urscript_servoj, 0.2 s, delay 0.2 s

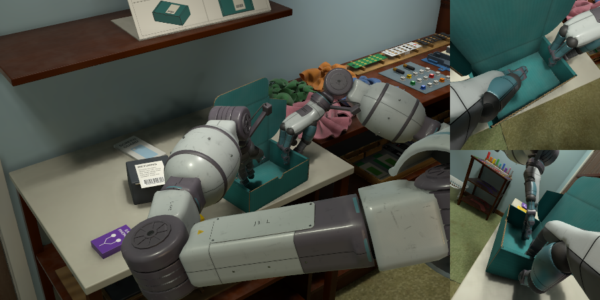R joints 70 28 -32 91 83 -78 -48, 755 -63 844, 3 23 -97, 13 96 24, 0, tips 19 47 152, 26 72 155, 9 56 78. L joints 93 50 -70 108 83 -74 61, 646 95 869, -53 -38 -76, -84 13 52, 34, tips 72 -128 92, 38 -177 120, 10 -188 128. Torso joints 402. Base. Camera -287 881 1732, 70 -48 -52, -57 -82 -2
servoj([1.2263, 0.4938, -0.5617, 1.5818, 1.4442, -1.3531, -0.8444]) # right
rq_move(255) # right
set_thumb([0.019, 0.047, 0.152]) # right
set_index([0.026, 0.072, 0.155]) # right
set_middle([0.009, 0.056, 0.078]) # right
servoj([1.6286, 0.8660, -1.2184, 1.8896, 1.4452, -1.2841, 1.0633]) # left
rq_move(182) # left
set_thumb([0.072, -0.128, 0.092]) # left
set_index([0.038, -0.177, 0.120]) # left
set_middle([0.010, -0.188, 0.128]) # left
set_torso([0.402])
set_base([0.000, 0.000, 0.0000])

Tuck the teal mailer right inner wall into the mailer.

servoj([1.3091, 0.4731, -0.6062, 1.5329, 1.4591, -1.4499, -0.8793]) # right
set_thumb([0.021, 0.045, 0.151]) # right
set_index([0.024, 0.075, 0.154]) # right
servoj([1.6238, 0.8494, -1.2255, 1.8498, 1.4915, -1.3088, 1.0377]) # left
rq_move(180) # left
set_middle([0.004, -0.190, 0.123]) # left
set_base([0.000, 0.000, -0.0005])
